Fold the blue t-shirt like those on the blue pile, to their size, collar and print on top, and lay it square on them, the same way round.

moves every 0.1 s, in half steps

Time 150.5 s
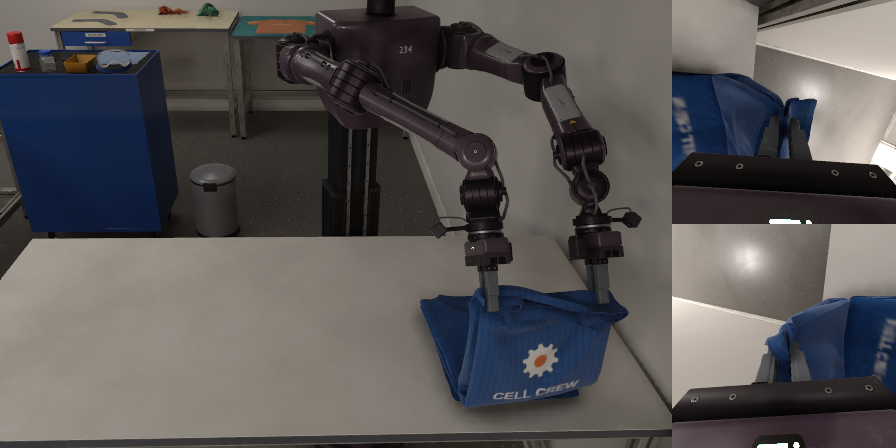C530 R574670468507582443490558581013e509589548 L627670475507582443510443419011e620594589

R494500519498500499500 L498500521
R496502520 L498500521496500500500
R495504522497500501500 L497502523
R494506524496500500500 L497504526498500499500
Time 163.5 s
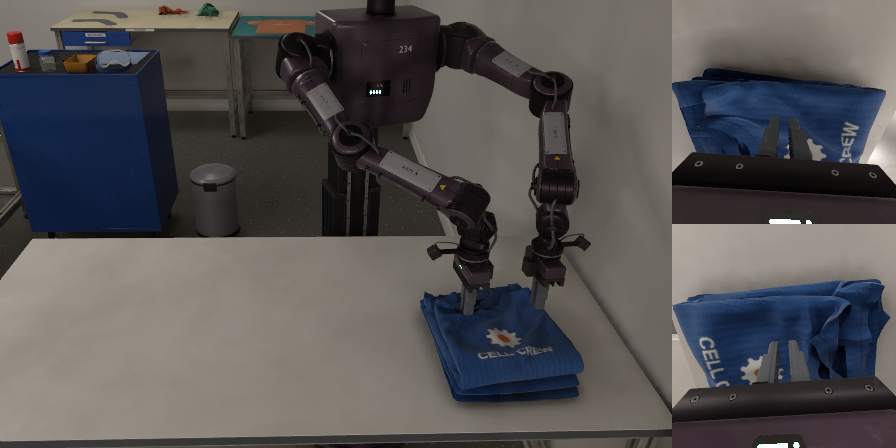C530 R577711519502600493487507599012e511626557 L619711524501600492512492401011e628607596

Re501522514
Re500524516
Re500526516
Re501526519
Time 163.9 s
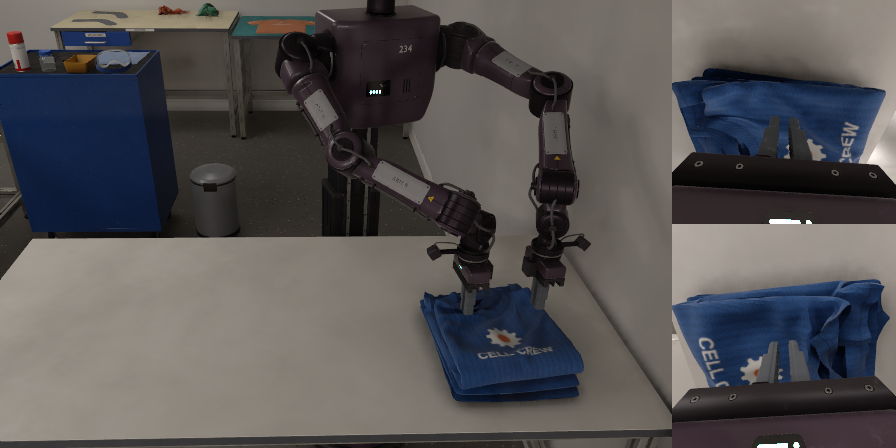C530 R577711519502600493487507599012e509633561 L619711524501600492512492401011e628608596

Re500526521
Re499528522
Re500528525
Re500526525
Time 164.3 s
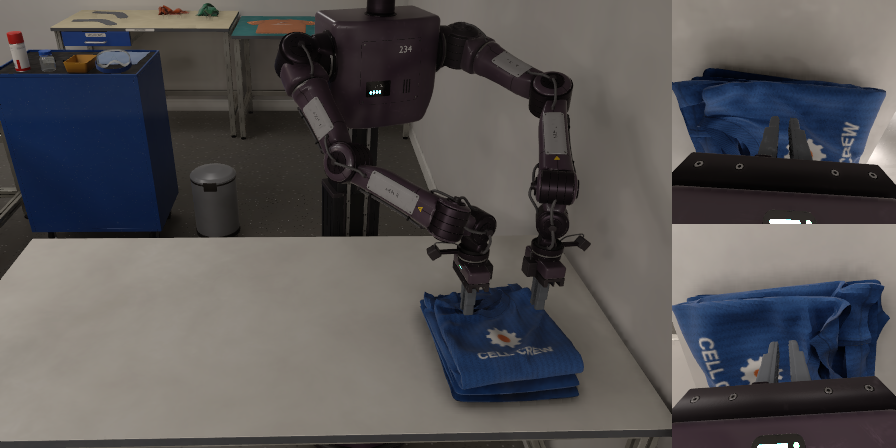C530 R577711519502600493487507599012e508640566 L619711524501600492512492401011e628608596

Re500526525
R497500501500500500497e501522523 L496500503500500500503
R499504497502500501500 L499504497503500499500
R501510494504500502500 L499512493504500500500
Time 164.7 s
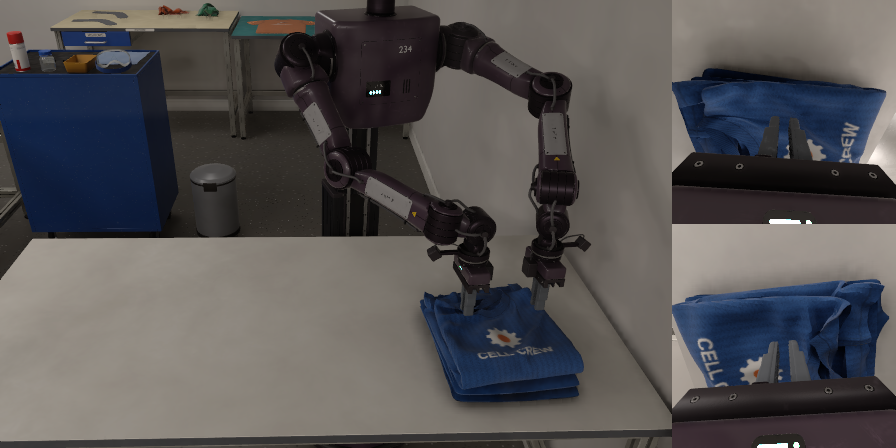C530 R578711519501600494487506599012e508645571 L619711524501600493512493401011e627608595

R499518493504500500500 L497520494506500501500
R498522495 L497522496504500500497
R497526496503500499500 L498526499503500499500
R496528498 L499530502503500499500
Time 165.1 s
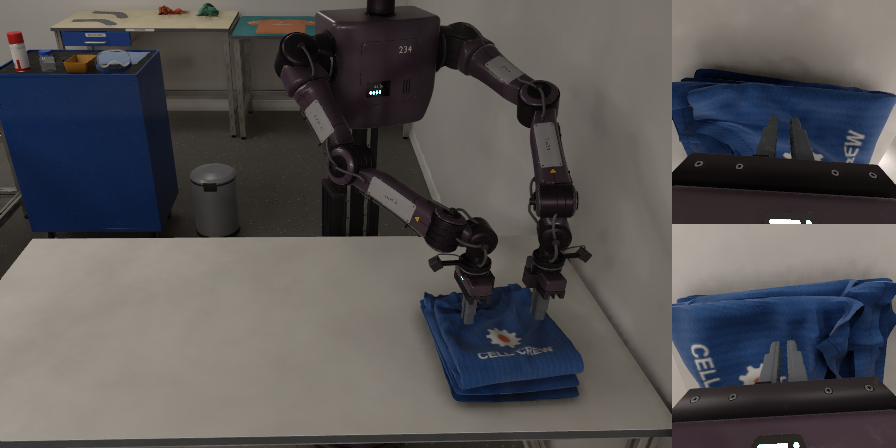C530 R578717517501600497487503599008e510641569 L619717522500600497512497401014e619612591

R496528503503500499500 L497530501504500500500
R496526503504500500500 L496526503
R496518503 L495516504503500499500
R497508505502500501500 L497508510
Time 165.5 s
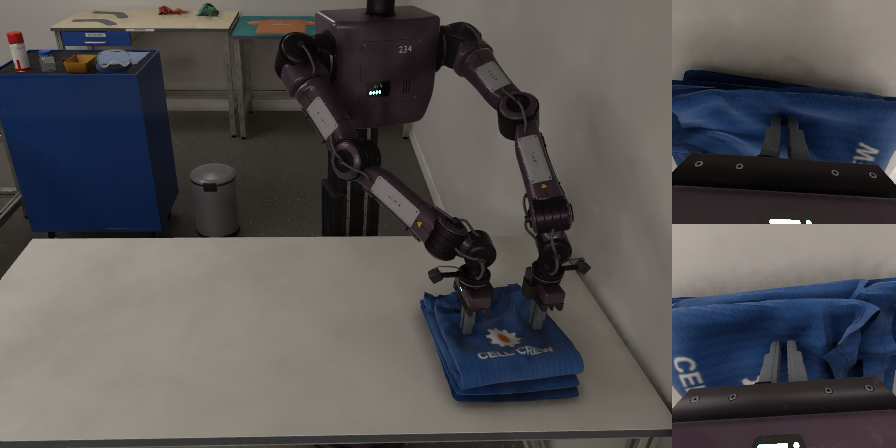C530 R578723516500600500487500599008e513638568 L620723521500600500512500401008e607618588

R495504513 L494504519
R494502524 L498500529
R491500534 L497498535
R489498537 L494498540
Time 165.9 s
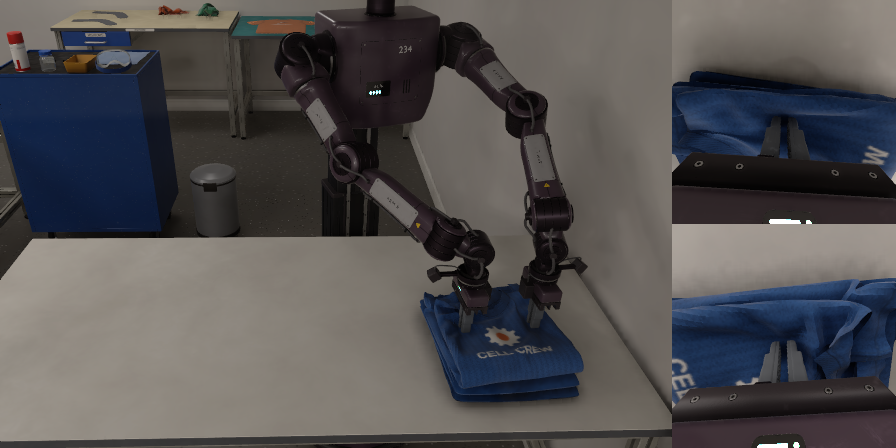C530 R577724520500600500487500599008e511641570 L619724525500600500512500401008e616617591

R489500542 L492500544
R489500542 L494500545
R488500539 L493500542
R492500536 L495500538
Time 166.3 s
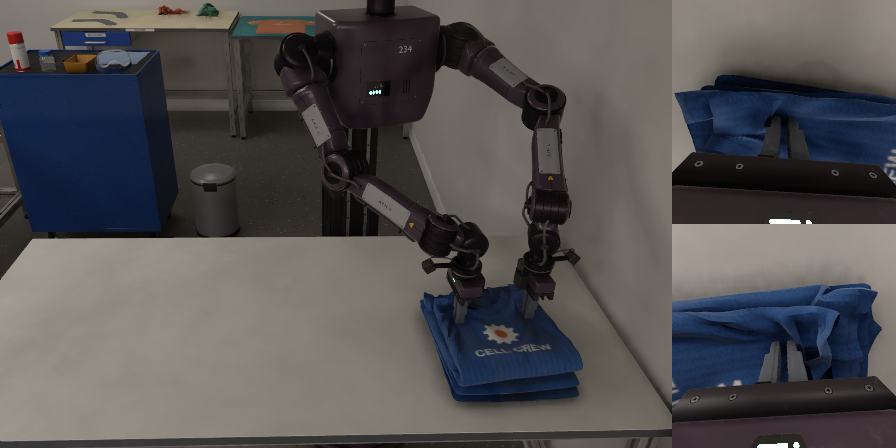C530 R576724529500600500487500599008e506649575 L618724534500600500512500401008e627616598

R491500534 L495500534
R491500529 L495500531
R490500527 L495500529
R490500527 L495500529
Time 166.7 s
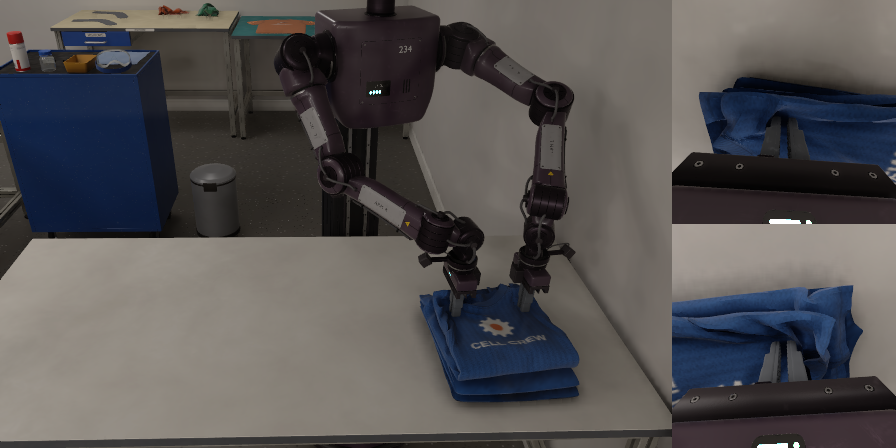C530 R574724535500600500487500599008e504653579 L618725541500600500512500401008e632615602

R490502527 L496500528
R492500527 L496500528
R490500527 L496500528
R491500525 L496500528
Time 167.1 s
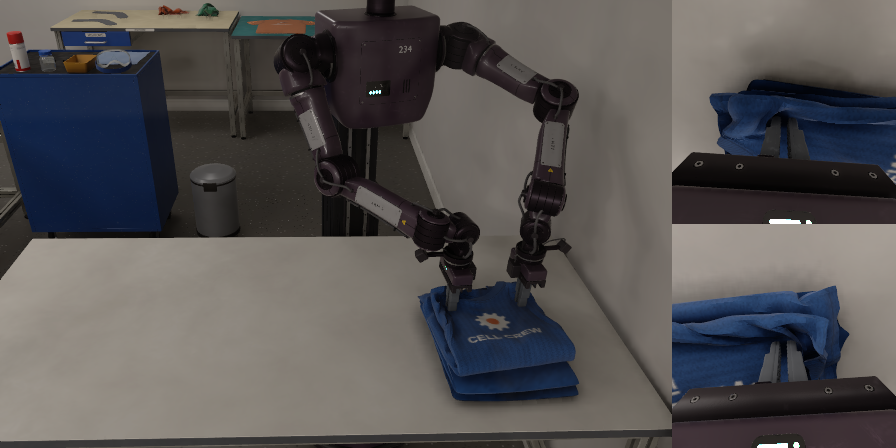C530 R573725541500600500487500599008e502656583 L617725546500600500512500401008e636615606

R491502525 L497500526
R491502525 L498500524
R491500525 L498500524
R489502524 L498500524
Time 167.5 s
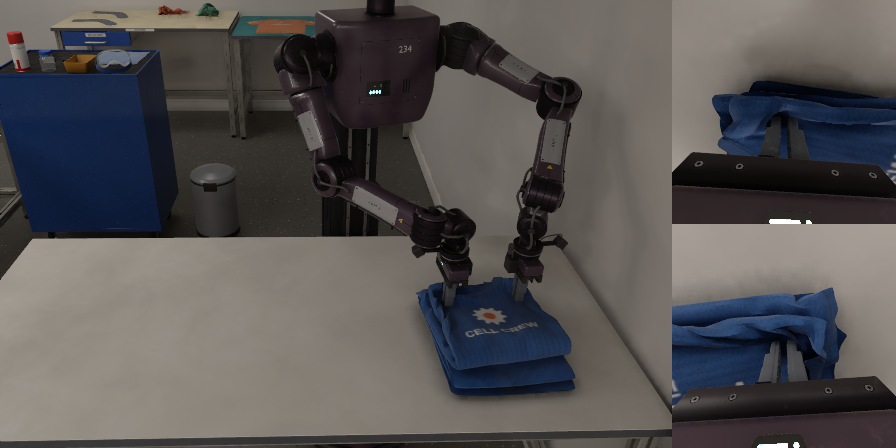C530 R572725546500600500487500599008e500659587 L617725551500600500512500401008e639615610

R490502522 L498502524
R490502522 L498502524
R490502522 L498500524e506494506
R491502520 L499502522
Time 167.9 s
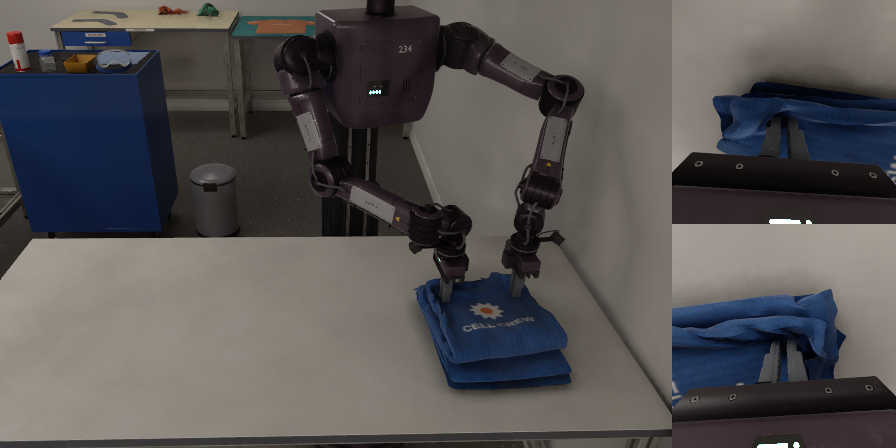C530 R571725550500600500488500599008e498660591 L616725556500600500512500401008e642614613

R491502520 L500502521
R491502520 L499502522
R491502520 L499502522
R490502519 L499502522
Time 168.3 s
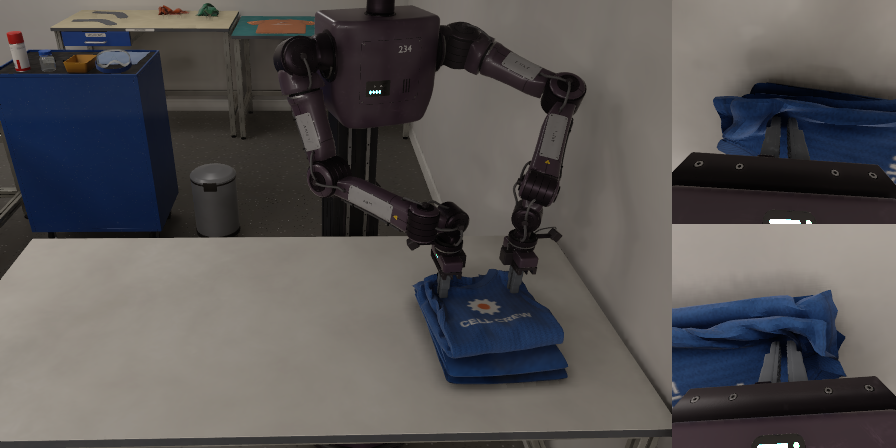C530 R570725554500600500487500599008e497662594 L616725560500600500512500401008e644614615

R490502519 L500502521
R490502518 L500502521
R490504518 L501502519
R490504518 L501502519
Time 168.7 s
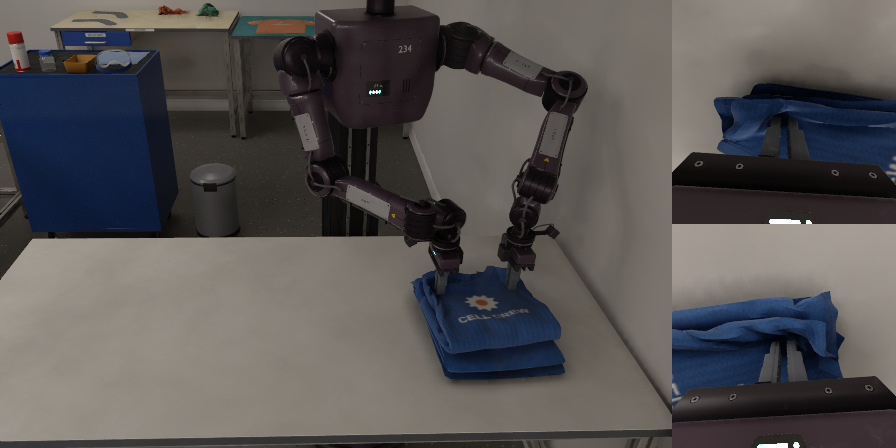C530 R569725558501600500487500599008e496663597 L616725564500600500512500401008e645613618

R491502516 L501504519
R491504516 L501504519
R491504516 L501502519
R490504515 L501504519
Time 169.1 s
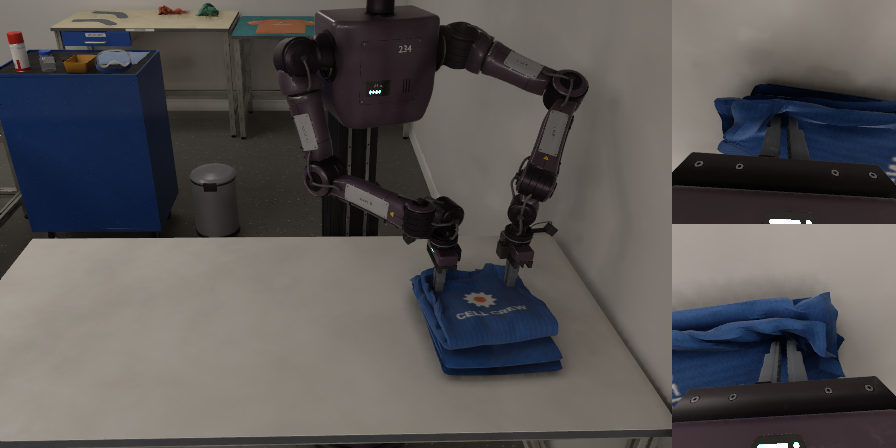C530 R568725561501600500488500599008e495664599 L616725567500600499512499401008e647613620

R490504515 L500504516
R491504513 L500504516
R491504509 L502504513
hold
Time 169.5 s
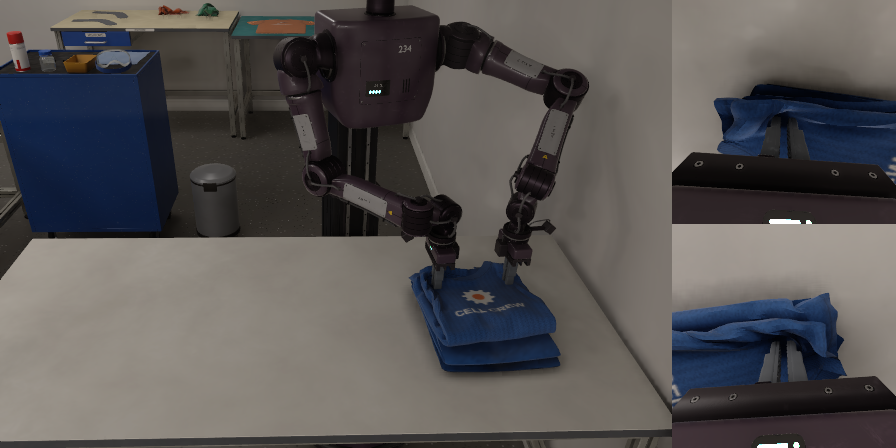C530 R568725563501600500487500599008e494665601 L615725569499600499512499401008e647613622

hold
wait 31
R494504499 L504504502
R495504497 L504504500
R496504495 L504504497
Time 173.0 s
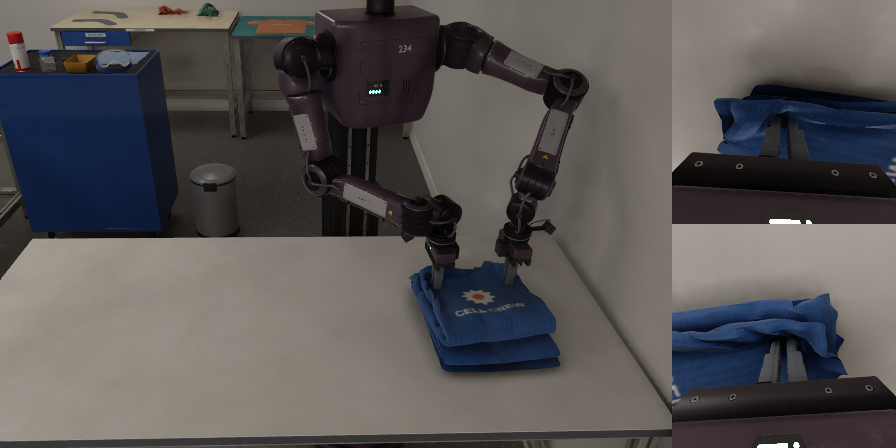C530 R568725563501600500487500599008e494664600 L615725569499600500512500401008e647613621

R496504491 L504504493
R496504486 L504504488
R497504485 L504502484
R498502483 L503502481
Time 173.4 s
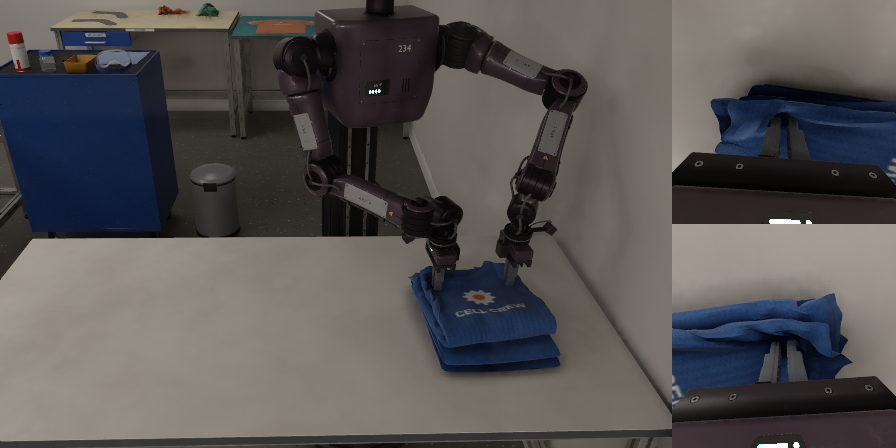C530 R568725561500600500487500599008e495664599 L616725567500600500512500401008e646613620

R500502479 L503504481
R500502479 L502502479
R500502479 L502502476
R500502479 L502504476
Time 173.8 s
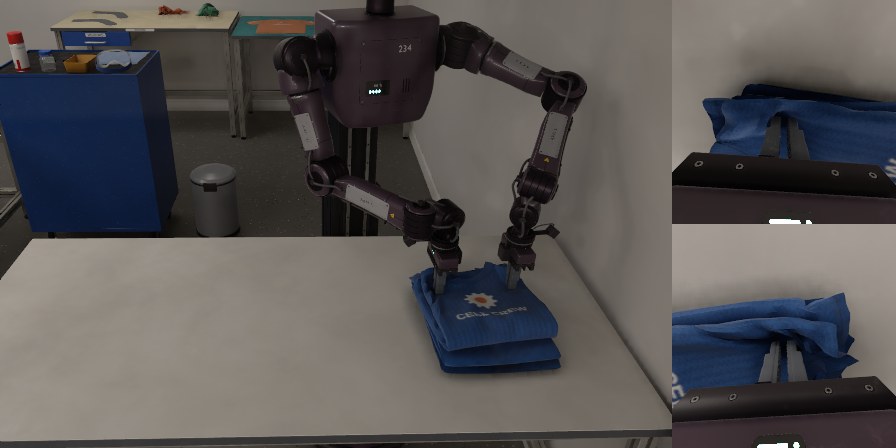C530 R568725557500600500487500599008e496663596 L616725564500600500512500401008e645614617

R499502477 L501502478
R499502477 L501502478
R501502478 L502502476
R501502478 L501502473
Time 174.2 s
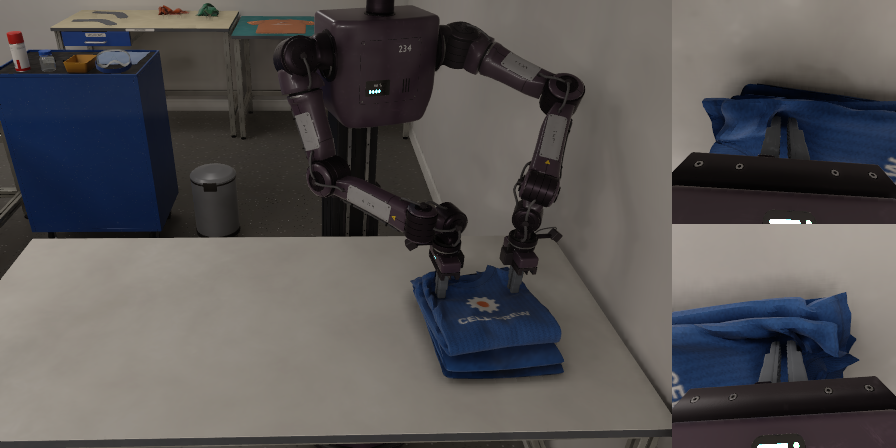C530 R569725553500600500487500599008e497662593 L617725559500600501512501401008e643614614

R502502476 L501502473
R502502476 L500502475
R501502478 L500502475
R502502480 L499502477
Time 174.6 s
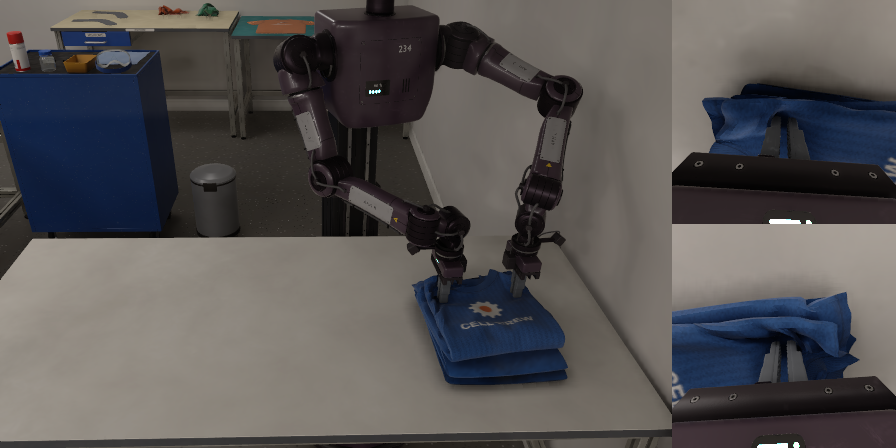C530 R570725548500600500487500599008e499660590 L617725555500600501512501401008e640615611

R502502480 L499502477
R502502480 L500502479
R502502480 L497502480
R501502482 L499502481
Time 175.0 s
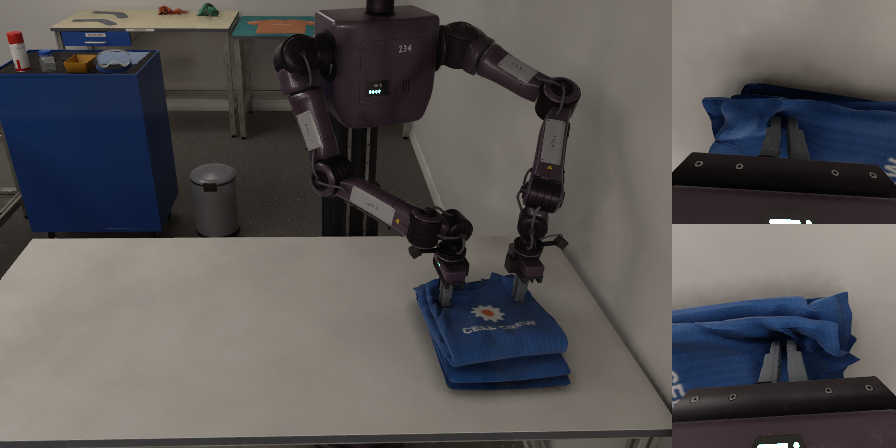C530 R570725545500600500487500599008e500658587 L617725551500600501512501401008e638615609

R501502485 L498502483
R500502487 L497502485
R499502490 L498502487
R500502491 L499502488
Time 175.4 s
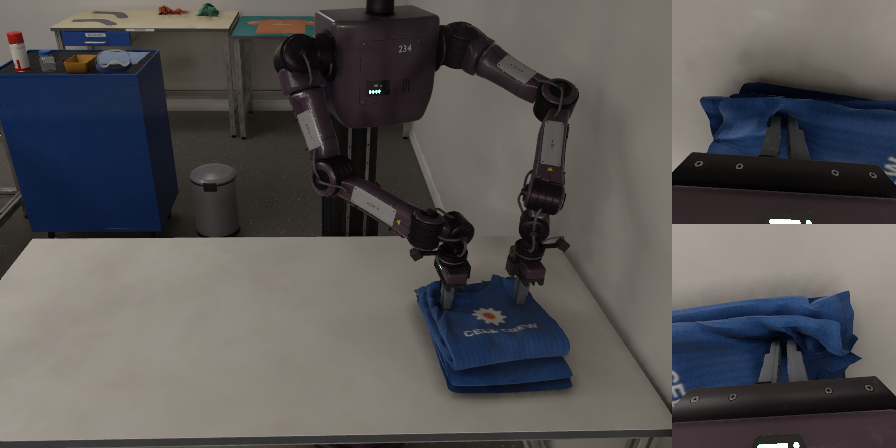C530 R571725542500600500487500599008e500657585 L618725548500600501512501401008e637615607

R499502493 L499502490
R498502495
hold
hold
hold
